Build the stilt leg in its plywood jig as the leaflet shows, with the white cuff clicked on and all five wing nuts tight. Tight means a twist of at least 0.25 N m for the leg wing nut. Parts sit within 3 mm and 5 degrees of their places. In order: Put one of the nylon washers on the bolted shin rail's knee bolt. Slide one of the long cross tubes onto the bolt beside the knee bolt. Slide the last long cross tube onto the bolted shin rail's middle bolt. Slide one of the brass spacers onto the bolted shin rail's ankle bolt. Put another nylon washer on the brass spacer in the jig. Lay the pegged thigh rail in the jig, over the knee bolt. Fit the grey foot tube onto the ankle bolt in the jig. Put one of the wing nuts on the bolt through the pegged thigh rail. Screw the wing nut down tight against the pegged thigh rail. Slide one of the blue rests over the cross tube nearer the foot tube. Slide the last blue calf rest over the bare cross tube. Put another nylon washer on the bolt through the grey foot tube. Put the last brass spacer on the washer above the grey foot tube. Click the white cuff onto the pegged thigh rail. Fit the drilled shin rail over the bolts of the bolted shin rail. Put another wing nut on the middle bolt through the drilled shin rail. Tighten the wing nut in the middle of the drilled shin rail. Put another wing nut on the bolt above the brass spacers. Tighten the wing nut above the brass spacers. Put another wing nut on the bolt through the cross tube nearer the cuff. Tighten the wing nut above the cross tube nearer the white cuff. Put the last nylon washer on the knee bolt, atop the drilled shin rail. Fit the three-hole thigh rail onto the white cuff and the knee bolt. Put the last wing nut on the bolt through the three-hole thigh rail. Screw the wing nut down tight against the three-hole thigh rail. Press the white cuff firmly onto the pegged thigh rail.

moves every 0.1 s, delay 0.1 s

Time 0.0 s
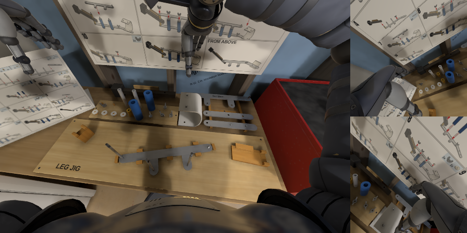C554 R509551342500600500496500600096t515488623i521606624m504606625r487607622l472604602e588522307 L417536323500600500504500400096t515512623i521394624m504394625r487393622l472396602e365531255

hold
R500499500 L500499500
R500495500e500495500 L500495500e500495500
R500490500e500490500 L500490500e500490500
R500485499e500485500 L501485499e500485500
R501481499e500482500 L501481499e500482500
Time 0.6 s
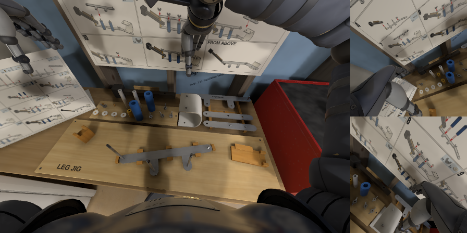C554 R509551342500600500496500600096t515488623i521606624m504606625r487607622l472604602e588522307 L417536323500600500504500400096t515512623i521394624m504394625r487393622l472396602e365531255

R501477500e500479500 L500477500e501479501
R500475500e499477499 L500475500e501477501
R500477500e499479500 L500478500e501479501
R500480500e500480500 L500480500e500481500
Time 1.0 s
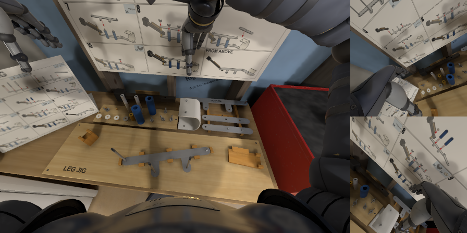C554 R509550342500600500496500600096t515488623i521606624m504606625r487607622l472604602e588521307 L417535323500600500504500400096t515512623i521394624m504394625r487393622l472396602e366530255

R500481500e500480500 L500480500e500481500
R500480500e500480500 L500479500e500480500
R500481500e500481500 L500481500e500480500
R500482500e500481500 L500482500e500481499
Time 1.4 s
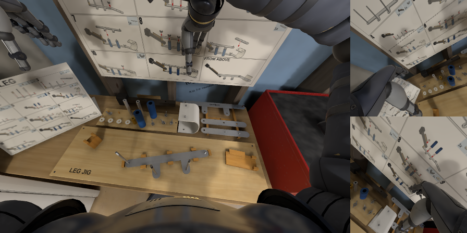C554 R509549342500600500496500600096t515488623i521606624m504606625r487607622l472604602e588521307 L417534323500600500504500400096t515512623i521394624m504394625r487393622l472396602e366530256

R500482500e500482500 L500482499e500482500
R500481499e500482500 L500481499e500482500
R500481499e500482500 L500481500e500482500
R500483500e500482500 L500483500e500482500
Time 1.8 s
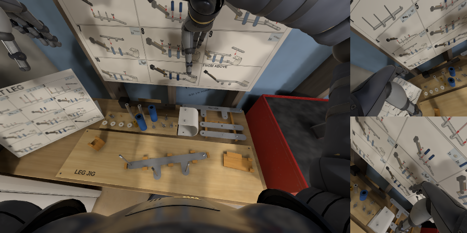C554 R509549342500600500496500600096t515488623i521606624m504606625r487607622l472604602e588521307 L417534323500600500504500400096t515512623i521394624m504394625r487393622l472396602e366530255

R500481500e500481500 L500482500e500481500
R501481500e500481500 L500481500e500481500
R500481500e500481500 L500481500e500481500
R500481500e500481500 L501480500e500481500
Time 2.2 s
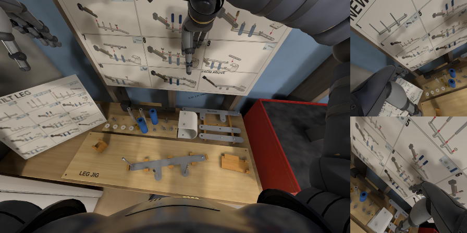C554 R509549342500600500496500600096t515488623i521606624m504606625r487607622l472604602e588521307 L417534323500600500504500400096t515512623i521394624m504394625r487393622l472396602e366530255

R500481500e500481500 L501481500e500481500
R500481500e500481500 L500481500e500481500
R500482500e500482500 L500482500e500482500
R500482500e500483500 L500482499e500482500
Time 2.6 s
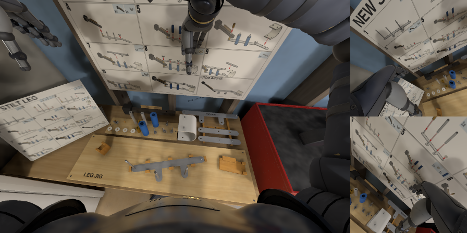C554 R509549342500600500496500600096t515488623i521606624m504606625r487607622l472604602e588521307 L417534323500600500504500400096t515512623i521394624m504394625r487393622l472396602e366530255

R500483500e501483500 L500483499e500483500
R501483499e501482500 L500483500e499483500
R501481499e501481500 L500481500e500480500
R500481500e500481500 L500481500e500480499
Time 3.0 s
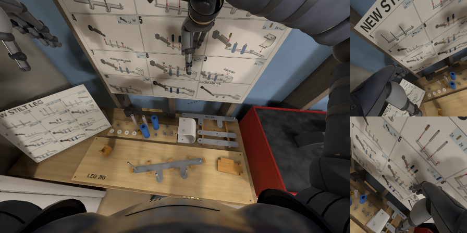C554 R509550342500600500496500600096t515488623i521606624m504606625r487607622l472604602e588521307 L417535323500600500504500400096t515512623i521394624m504394625r487393622l472396602e366530255

R500484500e500483501 L500484500e499483499
R500489500e501486501 L500489500e499486499
R500494500e501492500 L500494500e499492499
hold
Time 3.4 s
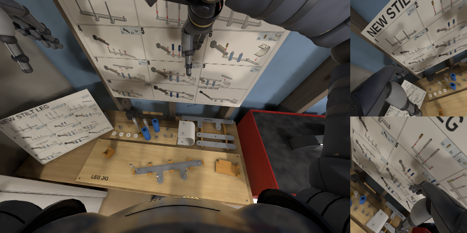C554 R509551342500600500496500600096t515488623i521606624m504606625r487607622l472604602e588522307 L417536323500600500504500400096t515512623i521394624m504394625r487393622l472396602e365531255

hold
hold
hold
hold
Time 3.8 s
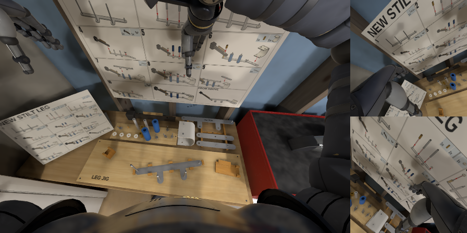C554 R509551342500600500496500600096t515488623i521606624m504606625r487607622l472604602e588522307 L417536323500600500504500400096t515512623i521394624m504394625r487393622l472396602e365531255

Lm500501500
Li498500500m500515500r500508501l500501501
Li496500500m500547485r500538496l502520507
Li495500500m501554465r502562471l505552498
Lm502540454r502552451l507562471
Li498500500m502516466r503524452l505539452
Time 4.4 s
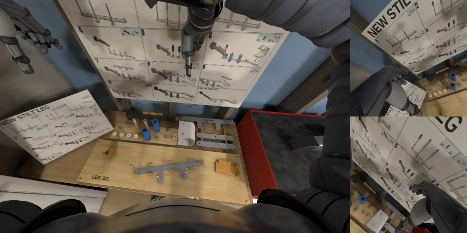C554 R509551342500600500496500600096t515488623i521606624m504606625r487607622l472604602e588522307 L417536323500600500504500400080t515512623i517394624m504440609r487436615l474422609e365531255

Ll502512463
Lm501501495l500499484
hold
R500500500 Lr500500499l501500498
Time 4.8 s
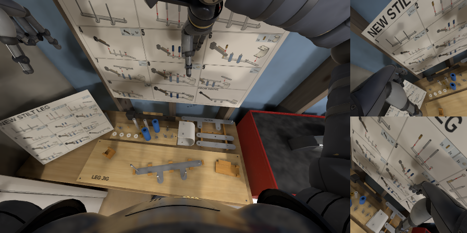C554 R509551342500600500496500600096t515488623i521606624m504606625r487607622l472604602e588522307 L417536323500600500504500400072t515512623i515395624m506456575r490460567l479461562e365531255

R499502499499500501500 Ll500500498
R497505496497499503500
R494508494495498504500
R491511491492497506500
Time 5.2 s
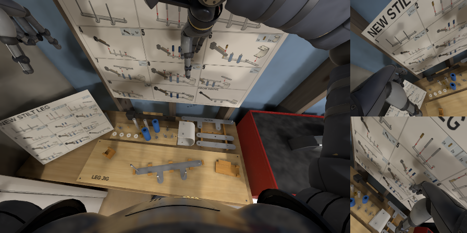C554 R508553340497600497495503600096t515488623i521606624m504606625r487607622l472604602e589523307 L417536323500600500504500400072t515512623i515394624m507456575r490460566l478461559e365531255

R489513488490497509500
R487514485488496511500
R485515482486496512500
R483514478483496514500
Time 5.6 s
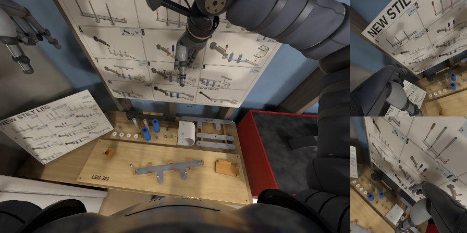C554 R502559334484597481488518598096t515488623i521606624m504606625r487607622l472604602e590529309 L417536323500600500504500400072t515512623i515394624m507456575r490460566l478461559e365531255

R482513475481496516500
R481510472479497518500
R482506471477498519500
R483501470474498521500
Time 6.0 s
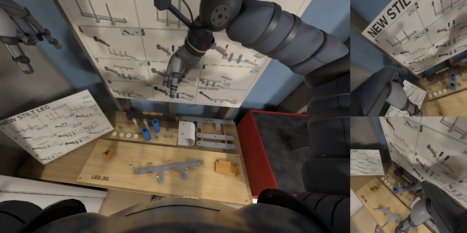C554 R493563322464580453476541588096t515488623i521606624m504606625r487607622l472604602e592539310 L417536323500600500504500400072t515512623i515394624m507456575r490460566l478461559e365531255

R484495470472500522500
R487489472470501523500
R490483475468502524500
R494477481465504524500
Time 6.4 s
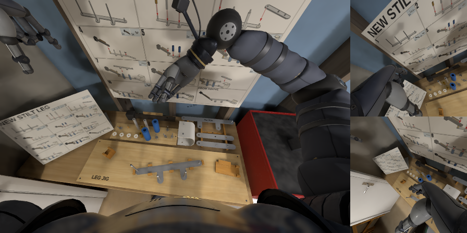C554 R485558308443538427458563565096t515488623i521606624m504606625r487607622l472604602e595554309 L417536323500600500504500400072t515512623i515394624m507456575r490460566l478461559e365531255

R499472488463506524500
R505470497462507524500
R511469507460508524500
R517471516458509523500e511538476
